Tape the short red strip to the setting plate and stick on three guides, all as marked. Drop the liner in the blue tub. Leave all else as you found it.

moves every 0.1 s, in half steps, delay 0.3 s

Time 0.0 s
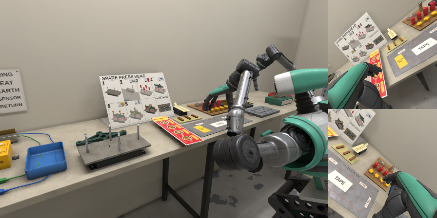C518 R621551524500600500439500579096t515488623i521606624m504606625r487607622l472604602e708541534 L562566449501600500561499421096t515512623i521394624m504394625r487393622l472396602e549568368

hold
R502496499 L502496499
R502486496e493498504 L502488499e500490500
R502476496501500502500e491492504 L502476496e502480496
R502466496e492482503 L502466496501500502500e506468491
R503460498e496472498 L502460496e508458490
R503450498e497464495 L502452499e508450490
R502446499502500499500e493460493 L502446499502500499500e505448497
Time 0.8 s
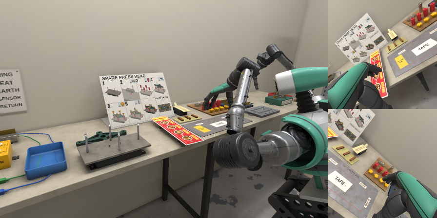C518 R622548524500600500439499579096t515488623i521606624m504606625r487607622l472604602e707539534 L562562449501600500561499421096t515512623i521394624m504394625r487393622l472396602e550565368

R501446497e495460492 L502444499e505448497
R499454498e499460491 L502454499e507452493
R500460500e505464492 L500460500e508452490
R501460502e505462492 L500460500e508452490
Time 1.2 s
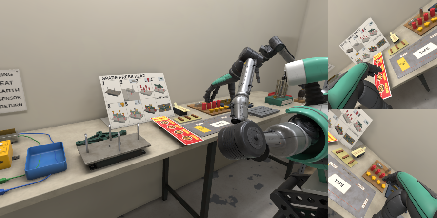C518 R622537523500600501438499579096t515488623i521606624m504606625r487607622l472604602e705531532 L562552449500600501561500421096t515512623i521394624m504394625r487393622l472396602e551554367

R502456499e505458490 L500454500e510448489
R502458499e504460491 L502458499e508450490
R500458500e504460491 L500456500e509450492
R498454501e503458489 L500454500e507450493
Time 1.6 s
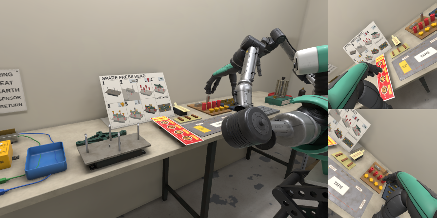C518 R622528523500600501439499579096t515488623i521606624m504606625r487607622l472604602e706523530 L562543448500600501561500421096t515512623i521394624m504394625r487393622l472396602e553544365

R500460500e504462491 L500458500e507454493
R500462500e504464491 L501462502e506458494
R500464500e505464492 L499464503e506458494
R500460500e504462491 L500460500e507456493
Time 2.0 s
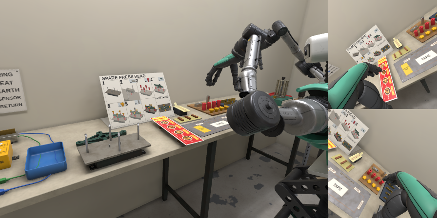C518 R622519523500600501438499579096t515488623i521606624m504606625r487607622l472604602e706515528 L562534448500600501561500421096t515512623i521394624m504394625r487393622l472396602e554534364

R500458500e504462491 L500458500e506456494
R500460500e502464492 L500458500e505458497
R500458500e501462490 L500458500e505456497
R499460503e502464492 L500462500e505458497
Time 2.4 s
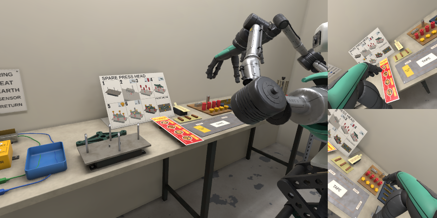C518 R622513523500600501438499579096t515488623i521606624m504606625r487607622l472604602e707509527 L562528449500600500561500421096t515512623i521394624m504394625r487393622l472396602e555528363

R499460503e500464493 L500460500e505458497
R500456500e499460491 L500454500e504454500
R500452500e498458489 L500450500e504450500
R500462500e499464491 L500460500e502458499
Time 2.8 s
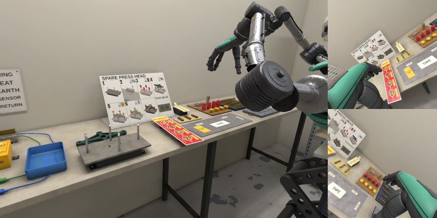C518 R622504523500600501438499579096t515488623i521606624m504606625r487607622l472604602e707500525 L562519449500600500561500421096t515512623i521394624m504394625r487393622l472396602e556517362

R498468501e499472494 L499468503e503466501
R499468503e497472495 L499468503e503468501
R499460503e496466493 L498460501500500500500e504460502
R500456500e496464493 L500456500e504458502
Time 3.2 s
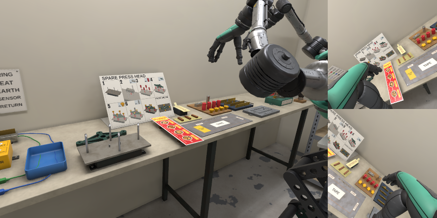C518 R622496523500600501438499579096t515488623i521606624m504606625r487607622l472604602e707494523 L562510449500600501561500421096t515512623i521394624m504394625r487393622l472396602e557510362

R500456500499500498500e493464493 L500456500e502458503
R500460500e494468494 L500460500e502462503
R499470503e495474496 L498468501499500498500e504464500
R498478501e496484498 L499478503e504470500
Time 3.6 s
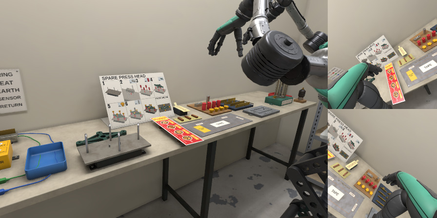C518 R622487524500600501438499579096t515488623i521606624m504606625r487607622l472604602e706486522 L562502449500600500561500421096t515512623i521394624m504394625r487393622l472396602e558501363

R498488501e493496500 L499486503e501484502
Re491506501 Le498502508
L500498500
hold
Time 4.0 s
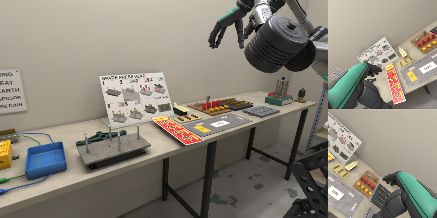C518 R621482524500600500438500579096t515488623i521606624m504606625r487607622l472604602e705482521 L562496449501600500561499421096t515512623i521394624m504394625r487393622l472396602e558495362

hold
R502496499
hold
E494512
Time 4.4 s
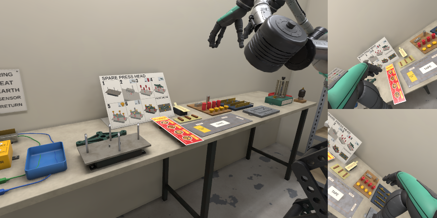C518 R621482524500600500438500579096t515488623i521606624m504606625r487607622l472604602e704483521 L561496450501600500561499421096t515512623i521394624m504394625r487393622l472396602e558496363

E482539
E467572
E455598
E452605
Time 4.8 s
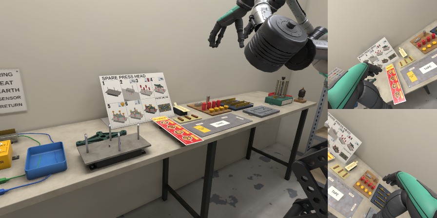C518 R621482524500600500438500579096t515488623i521606624m504606625r487607622l472604602e704483521 L562496449501600500561499421096t515512623i521394624m504394625r487393622l472396602e558496363

E459589
hold
hold
hold
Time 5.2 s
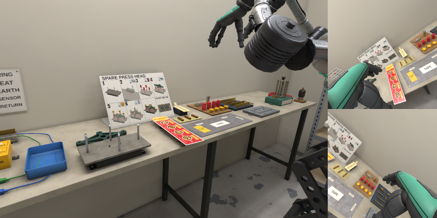C518 R621481524500600500438500579096t515488623i521606624m504606625r487607622l472604602e704483521 L562496449501600500561499421096t515512623i521394624m504394625r487393622l472396602e558496363

hold
hold
hold
hold
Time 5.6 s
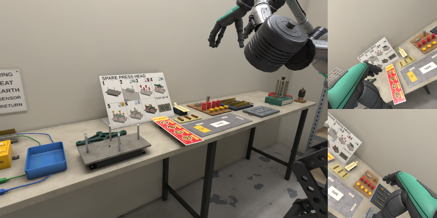C518 R621481524500600500438500579096t515488623i521606624m504606625r487607622l472604602e704483521 L562496449501600500561499421096t515512623i521394624m504394625r487393622l472396602e558496363

hold
Rr500497501
Ri501500500m501500500r500476499l501488505
Ri502500500m502500500r501442481l505457504
Rr502439455l507437481
Ri502500500r502460450l506449455
Rr502487466l502476457
Rl500497475
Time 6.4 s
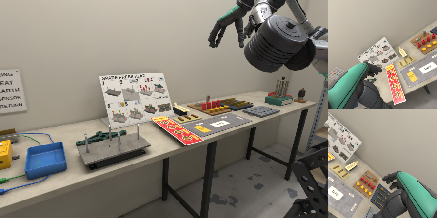C518 R621481524500600500438500579096t515488623i522605624m505606625r487580620l473589608e704483521 L562496449501600500561499421096t515512623i521394624m504394625r487393622l472396602e558496363

Rl500500494
Rr500501495l501500496 B501501500
Rl501501497 B504507499
Rr500500498l501500498 B509518496
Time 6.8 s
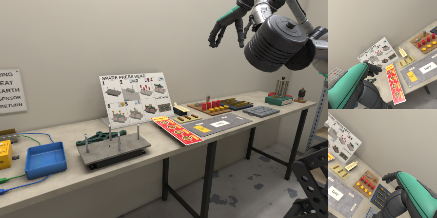C518 R621481524500600500438500579096t515488623i524605624m506606625r490539571l478539564e704483521 L562496449501600500561499421096t515512623i521394624m504394625r487393622l472396602e558496363

Rr500500499l500500499 B516530494
B522540492
B527549491
B531555489
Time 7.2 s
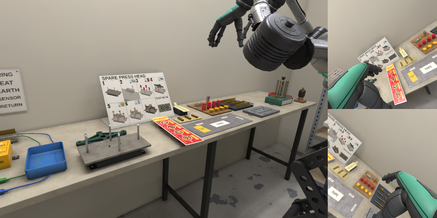C518 R620481524500600500439500579096t515488623i524605624m506606625r490540567l479539560e701483520 L560495450500600500561500421096t515512623i521394624m504394625r487393622l472396602e555496363

B533559488
B534561488
B533560488
B532557489
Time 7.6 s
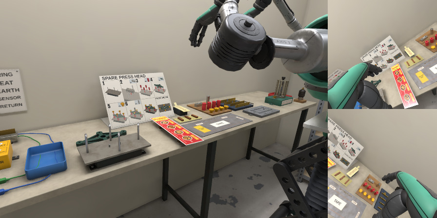C518 R598481522500600500441500581096t515488623i524605624m506606625r490540567l479539560e677483516 L535496449501600500559499419096t515512623i521394624m504394625r487393622l472396602e526496363

B529552490
B524545491
L507498501499500502500 B519535493
L508496499 B513524495
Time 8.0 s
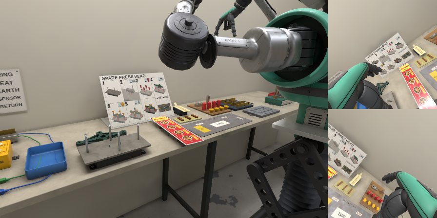C518 R577481520501600500444500583096t515488623i524605624m506606625r490540567l479539560e660483512 L512496449501600500556499417096t515512623i521394624m504394625r487393622l472396602e504496364

B507512498
hold
hold
hold
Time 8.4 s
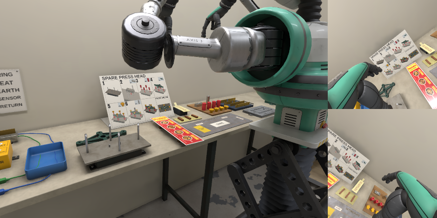C518 R561481520501600500445500584096t515488623i524605624m506606625r490540567l479539560e645483510 L495496450501600499554499416096t515512623i521394624m504394625r487393622l472396602e486496365

hold
hold
hold
hold
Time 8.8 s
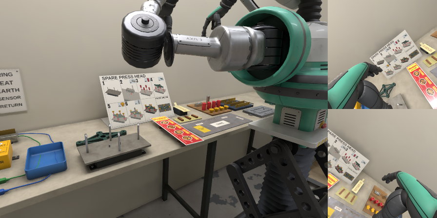C518 R563481520500600500445500584096t515488623i524605624m506606625r490540567l479539560e644483510 L497496450500600499554499416096t515512623i521394624m504394625r487393622l472396602e485496365

hold
R499520504495482496500t500501500i500497501m500499500e517502501
R494544508491464492500t500506501i500490501m500493500e523510504
R488560511488452490500t500512501i500485501m500488500
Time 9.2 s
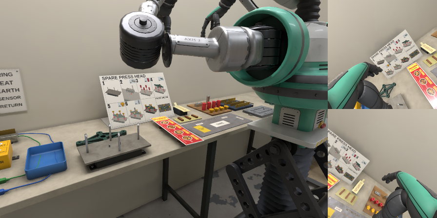C518 R561481520501600500445500584096t515488623i524605624m506606625r490540567l479539560e644483510 L495496450501600499554499416096t515512623i521394624m504394625r487393622l472396602e485496365

R487562513488448490500t500514501i500488500m500488500
R487564513487446487500t500512500i500490500m500488500
R488568511490444484500t500511500i500489500m500488500
R487570510493442484500t500513500i500488500m500488500
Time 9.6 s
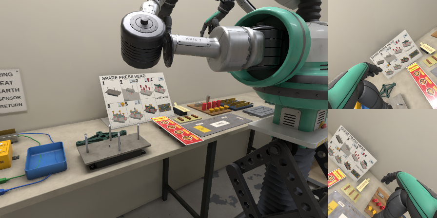C518 R560490521507600495427508567084t515496624i524593626m506598625r490540566l479539560e647487511 L496496450501600499554499416096t515512623i521394624m504394625r487393622l472396602e485496365

R484572510493440484500t500514500i500489500m500488500
R484574510494440482500t500512500i500488500m501488500
R484576510497438479500t500510500i500489500m501488500
R485576508500436479500t500509500i500494500m500490500
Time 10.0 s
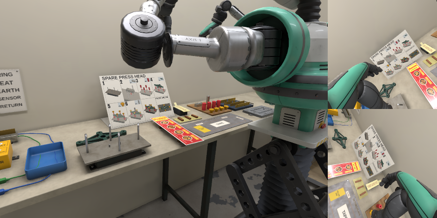C518 R558504523520598494408521533055t515511624i524580626m506583625r490540566l479539560e643494511 L496496450501600499554499416096t515512623i521394624m504394625r487393622l472396602e485496365

R485578506502436478500t500502500i500496500m500495500
R485578506504436480500t500503500m500497500
R486580507507434480500i500497499e459512489
R486580507508432481500t500508499i499496499m500496499r500500498l500501499
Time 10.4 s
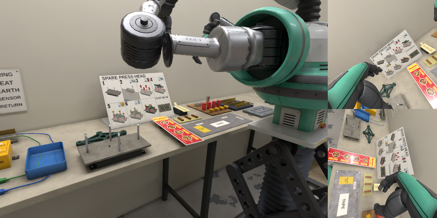C518 R556517525533594501406533497032t515522624i524569626m507571625r490540566l479539560e637497511 L496496450501600499554499416096t515512623i521394624m504394625r487393622l472396602e485496365

R488580505513434482500t500501500i500500499m500499500r500500499l500501500
R488580505514434483500t500501500i500502500
R489580507516434484500r500500501
R491580505516434487500t500499500i500501501
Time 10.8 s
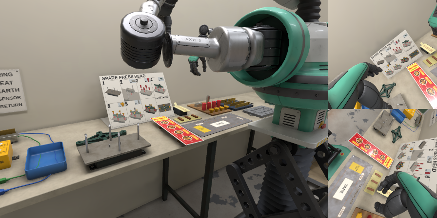C518 R553535528541588525425548454023t515527624i523565625m507566625r490540566l478539559e626501508 L496496450501600499554499416096t515512623i521394624m504394625r487393622l472396602e485496365

R491578505517434489500l501499500
R494578508519436490500
R494576508519436493500
R495576506519438495500
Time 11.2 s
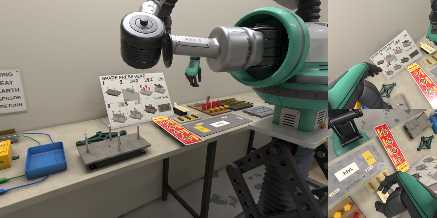C518 R550551530532579552457561433026t515527624i524568625m507567625r490540566l478540559e622507506 L496496450501600499554499416096t515512623i521394624m504394625r487393622l472396602e485496365

R495574506518440497500
R496572507515440497500
R497570510513440500500
R498568512513444503500
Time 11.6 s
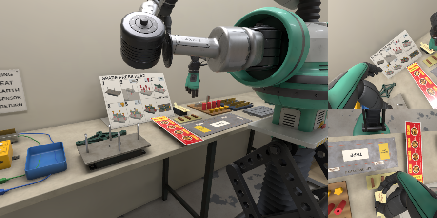C518 R548564532512571570487571430026t515526624i524567626m507567625r490540566l479539559e624511506 L496496450501600499554499416096t515512623i521394624m504394625r487393622l472396602e485496365

R498564509515448504500
R498558509518450507500
R498552506519456508500
R500532503513472506500
